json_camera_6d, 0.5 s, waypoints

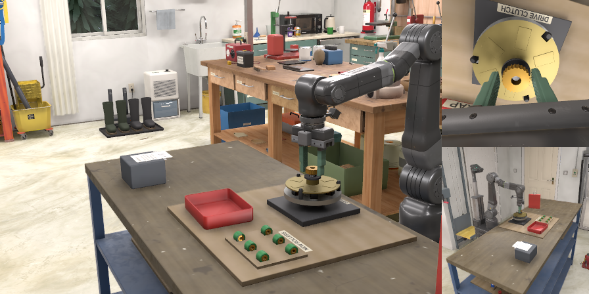R 253 61 1559, 4 96 27, 68 17 -71, 47. Base. Camera 1705, -3 -96 -27
{"arm": {"position": [0.253, 0.061, 1.559], "rotation": [0.734, -0.209, 0.646, 0.678, 0.172, -0.715], "gripper": 0.047}, "base": [0.000, 0.000, 0.000]}

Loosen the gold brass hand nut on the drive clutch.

{"arm": {"position": [0.253, 0.061, 1.559], "rotation": [0.735, -0.206, 0.646, 0.677, 0.180, -0.714], "gripper": 0.007}, "base": [0.000, 0.000, 0.000]}
